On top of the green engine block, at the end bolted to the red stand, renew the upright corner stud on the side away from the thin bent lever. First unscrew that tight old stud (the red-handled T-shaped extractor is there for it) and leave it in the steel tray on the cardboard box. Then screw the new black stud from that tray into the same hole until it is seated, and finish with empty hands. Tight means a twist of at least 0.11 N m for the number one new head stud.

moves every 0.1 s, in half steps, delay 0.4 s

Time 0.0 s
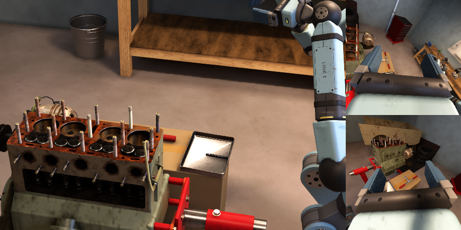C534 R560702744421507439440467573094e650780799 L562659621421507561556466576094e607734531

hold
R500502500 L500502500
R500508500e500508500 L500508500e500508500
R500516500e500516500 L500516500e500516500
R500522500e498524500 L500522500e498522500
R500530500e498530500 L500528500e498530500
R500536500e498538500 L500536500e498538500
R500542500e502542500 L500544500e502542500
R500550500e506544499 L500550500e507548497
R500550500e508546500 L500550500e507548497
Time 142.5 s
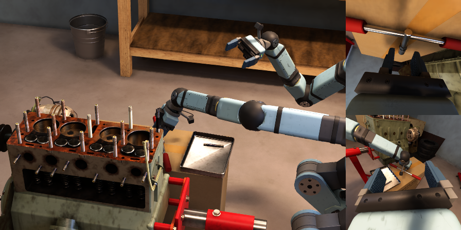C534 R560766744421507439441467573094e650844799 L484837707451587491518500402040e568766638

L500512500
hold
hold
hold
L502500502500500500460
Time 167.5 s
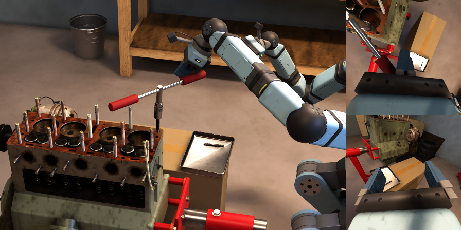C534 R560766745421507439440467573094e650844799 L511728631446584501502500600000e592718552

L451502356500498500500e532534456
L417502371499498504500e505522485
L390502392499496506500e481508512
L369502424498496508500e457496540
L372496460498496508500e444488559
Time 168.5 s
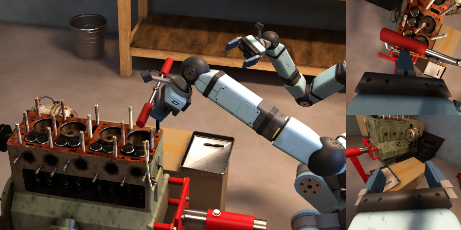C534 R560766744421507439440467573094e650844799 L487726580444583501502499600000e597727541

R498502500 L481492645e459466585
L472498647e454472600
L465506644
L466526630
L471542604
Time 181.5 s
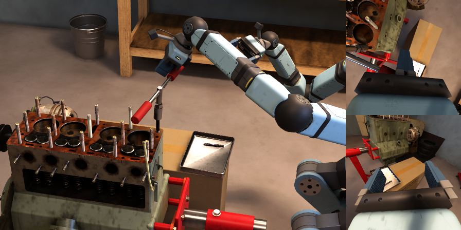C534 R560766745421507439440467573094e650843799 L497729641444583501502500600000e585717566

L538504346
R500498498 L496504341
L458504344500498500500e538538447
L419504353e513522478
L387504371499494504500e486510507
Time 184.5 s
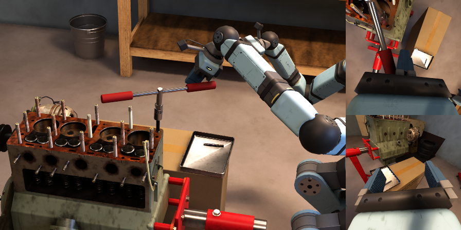C534 R560767745421507439440467573094e650843800 L517730620447585501502500600000e599721542

L385504369499494504500e486512507
L361504406498492508500e459496538
L361496443498492510500
L422468493498496508500
L490442527
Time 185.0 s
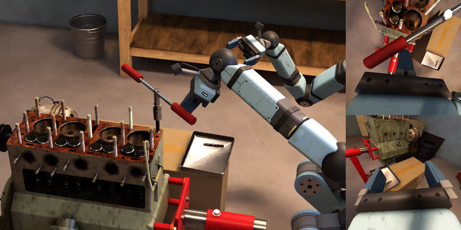C534 R560766745421507439441467573094e650844800 L504730587447584503505499600000e605729532

L519432574
R502498500 L517448618
L494474640e463460574
R498502500 L475494642e456466589
L463500643e451474604
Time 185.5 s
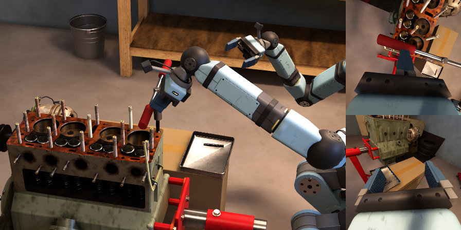C534 R560766744421507439441466573094e650844800 L491719588443582502502499600000e597722543

L456506644
L456524628
L462542600
L479556557
L506558522
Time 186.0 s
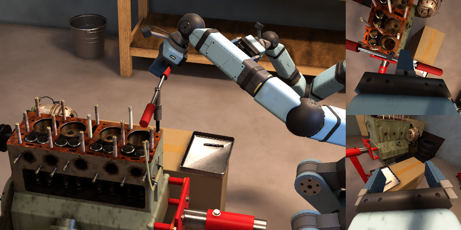C534 R560766745421507439441467573094e650843800 L484716627443582501501500600000e585714570

L550538505500500500500
L594514500500500498500
L623500482499500494500e545486416
L629500452500500492500e557492400
L631502416500500492500e566508385
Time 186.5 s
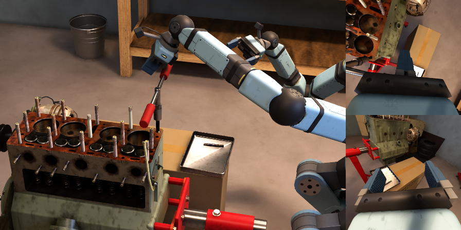C534 R560766745421507439440467573094e650843800 L483729642443582501501500600000e580718575

L619502387500500492500e573524379
L581504362e574536385
L544504344e572542397
L501504336
L462504338500498498500
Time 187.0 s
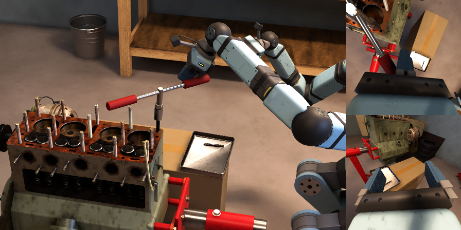C534 R560767745421507439440467573094e650844800 L514730627446584501502500600000e595718548

L421504348500494500500
L386506365499492504500e489508506
L360504402498492508500
L356502438498492510500
L399510476498496508500
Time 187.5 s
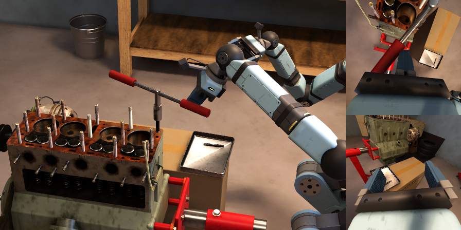C534 R560766745421507439441467573094e650844800 L510730593447585503505499600000e606729531

L449518489
hold
R495504497 L476516487
L480510489
L500478502
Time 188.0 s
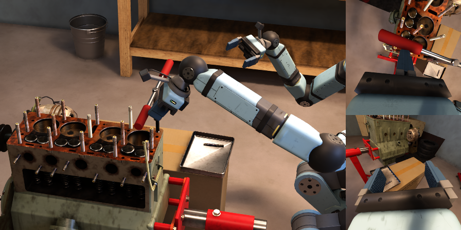C534 R561766745421506439441466573094e650844800 L488729581443582503504499600000e598728540

L518444522
L523436575
L519446619e478454555
R500500502 L496474638e465456574
L478494640e454468588
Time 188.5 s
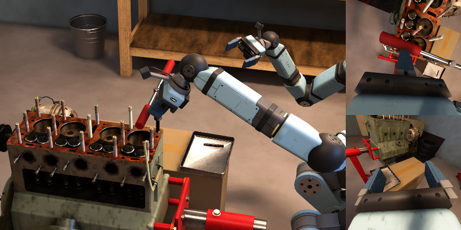C534 R560767744421507439440467573094e650844800 L489724582443582502502499600000e598725541

L461502643e448476605
L452506643
L453522629
L459540602
L479554557
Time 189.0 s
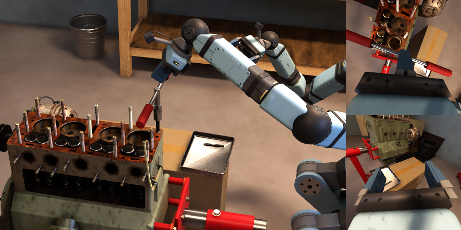C534 R560766744421507439441466573094e650844800 L486716619443582501501500600000e588715563

R500500498 L506558522
L552538505500500500500
L594514502500500498500
L623502482501500494500e545486414
L631502453500500492500e557492398
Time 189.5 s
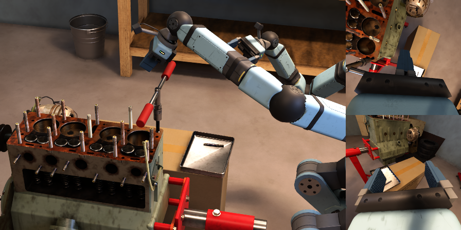C534 R560766745421507439441467573094e650844800 L479728642443582501501500600000e579717579

L627504417500500490500e564506387
L619504387500500492500e571522380
L586504361e575536383
L546504344e572546395
R501496496 L501504336e559548419
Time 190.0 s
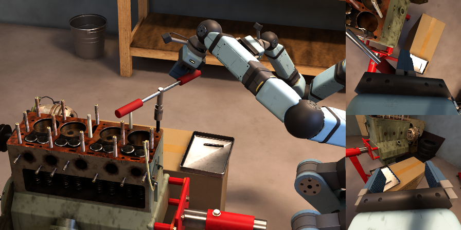C534 R559767745421507439440467573094e650843800 L508730633446584501502500600000e592716555

L464504339e541542443
L420506343500494500500e514530472
L385506360499492504500e487514503
L359506398498492508500e459500536
R497502497 L358500438498492510500e444490557
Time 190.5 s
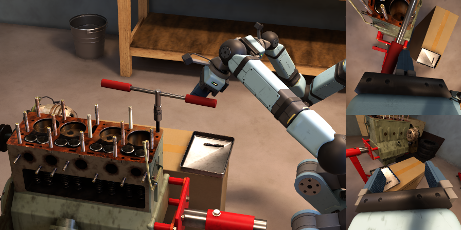C534 R560767746421507439440467573094e650844800 L515730600447585503505500600000e607727532

L419470488498494508500
L489436530
L514434579
R502500500 L513450618
L494474638e466460572
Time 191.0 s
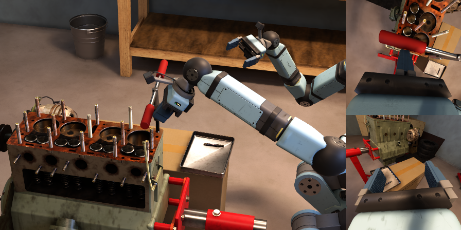C534 R560766744421507439440466573094e650843800 L489727580444583502502499600000e599726539

R498502500 L477492642
L460500645
L451506641
L450524624
L460540600
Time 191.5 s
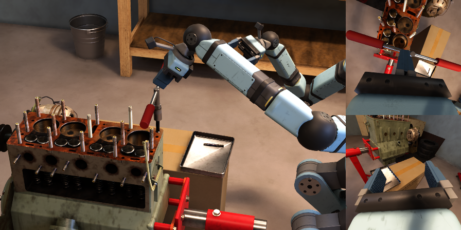C534 R560766744421507439440466573094e650843800 L489716611443582501501500600000e591716557

L479554557
L506558522
L550538505e517500452
R500498498 L593514504500500498500
L624500484499500494500
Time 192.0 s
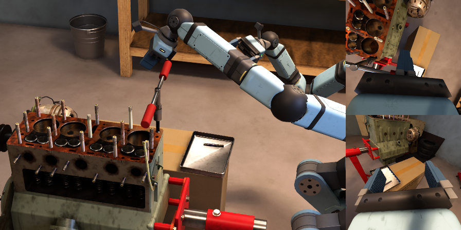C534 R560767745421507439440467573094e650843800 L478724641443582501501500600000e579716581

L633502455500502492500
L632504418500500490500
R507494497 L623504388e576518377
L588504361499498494500e579530380
L551504343e572546393
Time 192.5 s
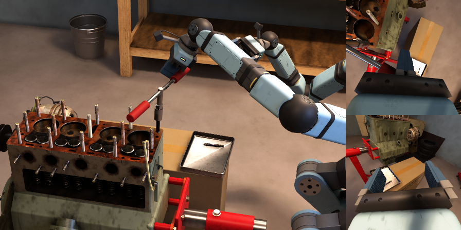C534 R559767745421507439440467573094e650843800 L501730638445583501502500600000e588716562

L503504335e559548417
L464504335500500498500e541542441
L420506339500494502500e517530471
L384506356499490504500
L355506395498490508500
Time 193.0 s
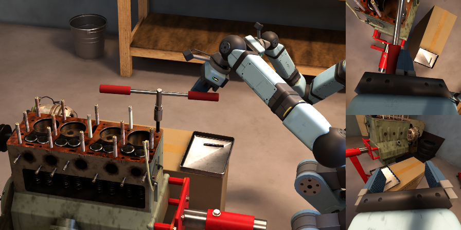C534 R560767745421507439440467573094e650843800 L517730607447585502504500600000e605724535

L351506443498494510500
L412480479
L485456511
R497502497 L510448566e490458537
L515448620e480452555
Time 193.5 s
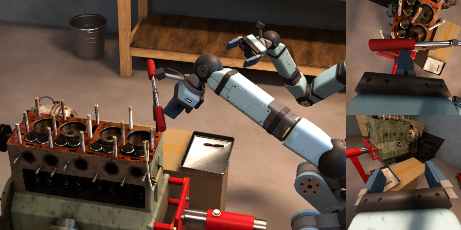C534 R561766745421506439441466573094e650843800 L492728582443582503504499600000e600727538

L500468643e463458574
R498502500 L476494640e454468590
L457504640
L449504642
L450520626
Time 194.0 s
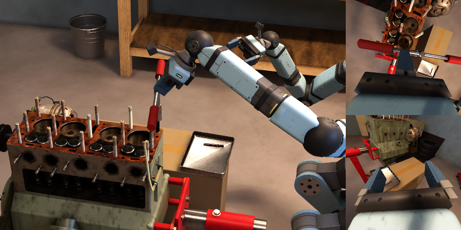C534 R560766744421507439441466573094e650843800 L491716604442582501502500600000e594717551

L456542599
L476556554
L506558522
L554538508500500500500
L593514504500500498500
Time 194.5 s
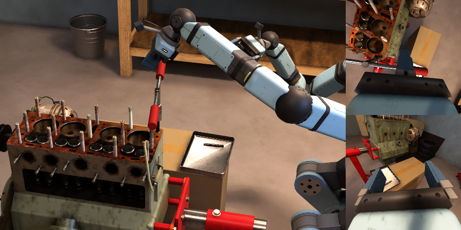C534 R560766745421507439441467573094e650844800 L478721638443582501502500600000e580715580

L622502486501500494500e545482416
L638502458500500490500
L644502421500500492500
L626504390500498492500
L589506362
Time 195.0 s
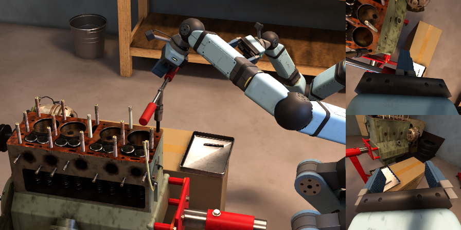C534 R559767745421507439440467573094e650843800 L493730641444583501502500600000e585715568

L555504342e577542392
R503494495 L508504332e564544414
L466504335500500498500e544542440
L423506338500494500500e517530471
L385506350499490504500e489516502
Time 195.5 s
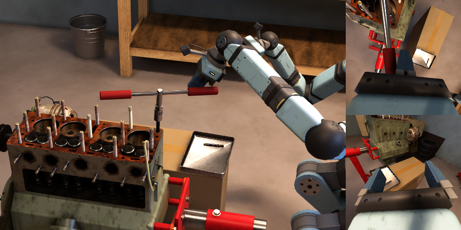C534 R560767745421507439440467573094e650844800 L518731614447585501502500600000e603722538

L356506391498490508500e460502534
L349508434498492510500e440492559
L388520467
L444522476497492503500
hold
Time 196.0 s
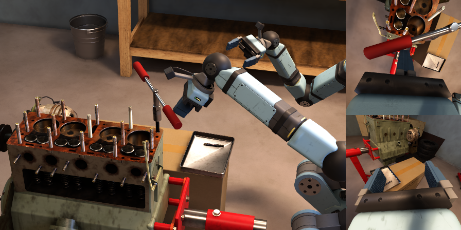C534 R561765744421506439441466573094e650843800 L499729583445583504505498600000e603728534

R491506496 L471530481
L475522484498494500500
R493504496 L495490497
L514456519
L519444572
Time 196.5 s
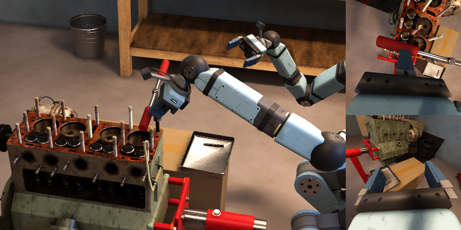C534 R561766745421506439441466573094e650843800 L488728581442581503504499600000e598726540

L519444621
L496472640e463458576
L473496642e456464591
L459502642e446474609
L449504640e445484621
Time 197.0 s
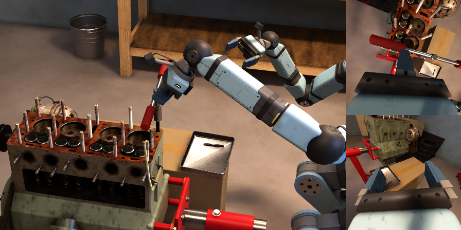C534 R560766745421507439441466573094e650843800 L491717596442581501502500600000e596720547

L446522623e451496612
L454542598
L477554556
L506558520
L552538505
